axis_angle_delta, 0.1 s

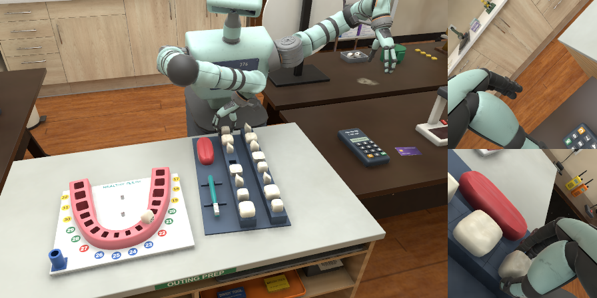R 312 -81 51, 0 0 -100, -11 -99 0, 30, tips 13 17 105, 17 60 105, 3 59 106. L 417 415 293, 0 0 -100, -100 0 0, 81, tips 13 10 103, 18 -89 104, 3 -90 105. Base. Camera 1347 -363 733, -79 21 -58, 26 97 0

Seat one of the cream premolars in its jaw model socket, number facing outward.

right position: 0.0 0.0 0.0; gripper: 1.2; thumb: 0.1 1.8 -0.4; index: 0.0 -1.1 -0.3; middle: 0.0 -0.5 -0.2
left position: 0.0 0.0 0.0; rotation: 0.80 -0.59 -0.04 0.1
base: 0.0 0.0 0.0
